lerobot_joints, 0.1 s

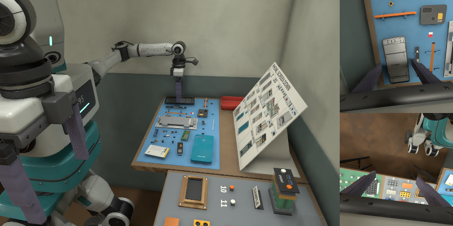R joints 10 134 22 108 -37 101 -152, 292 -330 285, 0 0 -100, 0 100 0, 128. L joints 130 84 -125 90 -86 94 6, 396 543 37, 0 0 -100, 2 -100 0, 94. Torso joints 247. Base. Camera 522 -582 568, -14 86 -49, 99 14 -3
{"right_j1.pos": 10.0, "right_j2.pos": 134.2, "right_j3.pos": 21.8, "right_j4.pos": 107.9, "right_j5.pos": -37.1, "right_j6.pos": 101.0, "right_j7.pos": -151.5, "right_grip.pos": 100, "left_j1.pos": 129.6, "left_j2.pos": 83.6, "left_j3.pos": -125.4, "left_j4.pos": 89.6, "left_j5.pos": -86.2, "left_j6.pos": 94.1, "left_j7.pos": 5.9, "left_grip.pos": 73, "t1.pos": 247.3, "forward.pos": 0.0, "left.pos": 0.0, "turn_left.pos": 0.0}

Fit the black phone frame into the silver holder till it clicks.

{"right_j1.pos": 10.0, "right_j2.pos": 134.2, "right_j3.pos": 21.8, "right_j4.pos": 107.9, "right_j5.pos": -37.1, "right_j6.pos": 101.0, "right_j7.pos": -151.5, "right_grip.pos": 100, "left_j1.pos": 128.1, "left_j2.pos": 83.4, "left_j3.pos": -125.9, "left_j4.pos": 89.9, "left_j5.pos": -86.2, "left_j6.pos": 92.1, "left_j7.pos": 6.1, "left_grip.pos": 73, "t1.pos": 247.3, "forward.pos": 0.0, "left.pos": 0.0, "turn_left.pos": 0.0}
